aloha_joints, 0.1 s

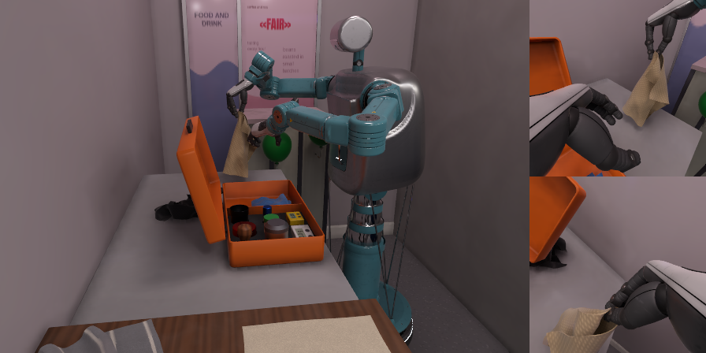R joints 92 34 -61 115 58 -105 67, 510 -132 1088, 0 0 -100, 100 0 0, 0, tips 16 38 125, 21 49 125, 4 47 126. L joints 81 62 -75 125 92 -39 48, 421 84 1023, -31 -64 -71, -90 43 0, 55, tips 15 -12 124, 21 -82 126, 4 -82 125. Torso joints 278. Base. Camera 620 1407 1340, -13 -94 -31, -99 14 0
[1.413, 1.084, -1.306, 2.185, 1.607, -0.687, 0.842, 0.58, 0.015, -0.012, 0.124, 0.021, -0.082, 0.126, 0.004, -0.082, 0.125, 1.612, 0.599, -1.066, 2.010, 1.018, -1.825, 1.178, 0.00, 0.016, 0.038, 0.125, 0.021, 0.049, 0.125, 0.004, 0.047, 0.126, 0.278, 0.000, 0.000, 0.000]

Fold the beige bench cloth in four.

[1.413, 1.085, -1.306, 2.185, 1.607, -0.687, 0.842, 0.58, 0.015, -0.012, 0.124, 0.021, -0.082, 0.126, 0.004, -0.082, 0.125, 1.613, 0.599, -1.066, 2.010, 1.019, -1.825, 1.178, 0.00, 0.016, 0.052, 0.120, 0.020, 0.041, 0.122, 0.004, 0.044, 0.124, 0.278, 0.000, 0.000, 0.000]
